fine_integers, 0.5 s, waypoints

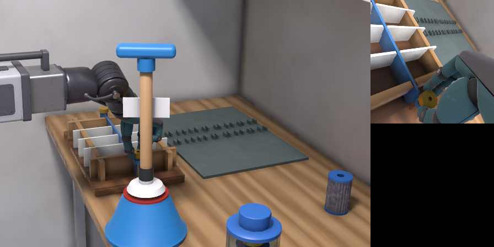R 656 148 92, 0 1 -100, 82 58 0, 22, tips 16 28 123, 24 65 123, 7 65 123, -8 32 78, -18 32 70. Base. Camera 329 -1124 683, 30 88 -37, 95 -32 2
65631,14843,9175,-14414,-27814,-121,2197,1555,2807,12283,2367,6459,12289,656,6550,12293,-831,3170,7829,-1814,3209,7027,0,0,0

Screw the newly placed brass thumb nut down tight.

65561,14872,9150,-21122,-23062,-155,468,1566,4295,11717,2288,5671,12180,556,5849,11993,-815,2984,7115,-1607,3024,6281,7,1,-1
